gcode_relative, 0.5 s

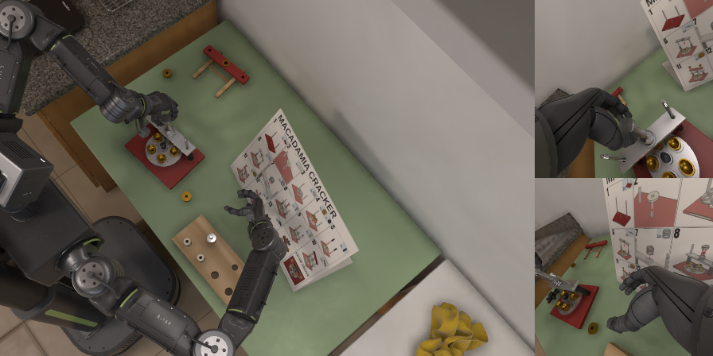R 451 -240 129, -34 82 -47, 91 17 -37, 48, tips 12 9 105, 20 69 105, 6 70 105, -8 34 56, -18 33 50. L 458 49 184, 1 -7 -100, -100 1 -1, 22, tips 13 -20 104, 21 -53 106, 5 -56 105, -9 -36 47, -18 -35 43. Base. Camera 186 -569 1550, 25 21 -94, 74 -67 4

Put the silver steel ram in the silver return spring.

T1 G91 G1 X0.0 Y0.0 Z0.0 A0.0 B0.0 C0.0 S47.5
T2 G91 G1 X-0.2 Y1.0 Z-6.0 A2.4 B-0.6 C0.0 S7.6
